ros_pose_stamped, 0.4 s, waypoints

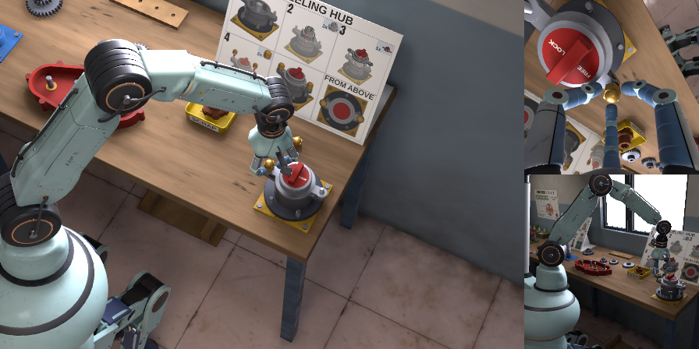R 387 -302 116, -1 1 -100, -40 92 1, 31, tips 0 -24 146, 21 12 146, -20 12 146. Base. Camera -426 -791 1834, 40 25 -88, 54 -84 1
pose: {position: {x: 0.3872, y: -0.3015, z: 0.1161}, orientation: {x: 0.206, y: -0.979, z: -0.004, w: 0.005}}
gripper: {position: 0.0313}
thumb: {thumb_x: 0.0000, thumb_y: -0.0236, thumb_z: 0.1461}
index: {index_x: 0.0208, index_y: 0.0115, index_z: 0.1461}
middle: {middle_x: -0.0205, middle_y: 0.0116, middle_z: 0.1462}
base: {forward: 0.0000, left: 0.0000, turn_left: 0.000}

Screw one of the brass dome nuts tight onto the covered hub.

pose: {position: {x: 0.3871, y: -0.3014, z: 0.1134}, orientation: {x: 0.304, y: -0.953, z: -0.002, w: 0.002}}
gripper: {position: 0.0324}
thumb: {thumb_x: 0.0000, thumb_y: -0.0240, thumb_z: 0.1467}
index: {index_x: 0.0211, index_y: 0.0117, index_z: 0.1462}
middle: {middle_x: -0.0208, middle_y: 0.0118, middle_z: 0.1463}
base: {forward: -0.0001, left: 0.0002, turn_left: 0.000}
